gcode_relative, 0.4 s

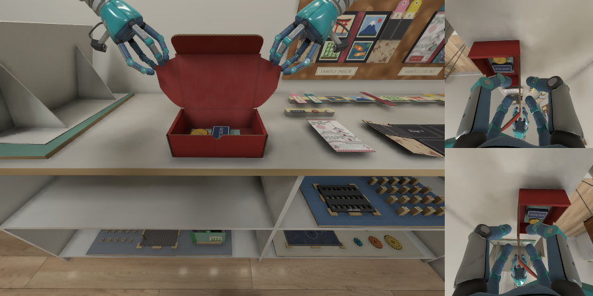R 590 -148 993, 5 57 -82, -72 59 37, 37, tips 0 -26 122, 24 0 122, 0 25 122, -24 0 122. L 593 164 992, 2 -57 -82, 74 56 -37, 36, tips 0 25 122, 25 0 122, 0 -24 122, -25 0 122. Base. Head 0 38. Camera 163 0 1057, 79 0 -62, 0 -100 0

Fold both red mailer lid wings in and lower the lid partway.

T1 G91 G1 X0.9 Y8.0 Z-11.3 A0.0 B0.0 C0.0 S38.5
T1 M100 (thumb) 0.0 -3.8 1.6
T1 M100 (index) 8.0 0.0 3.5
T1 M100 (middle) 0.0 6.6 3.5
T1 M100 (ring) -8.0 0.0 3.5
T2 G91 G1 X0.8 Y-7.3 Z-10.9 A0.0 B0.0 C0.0 S37.4
T2 M100 (thumb) 0.0 3.6 2.4
T2 M100 (index) 7.1 0.0 3.4
T2 M100 (middle) 0.0 -8.0 3.5
T2 M100 (ring) -8.1 0.0 3.4
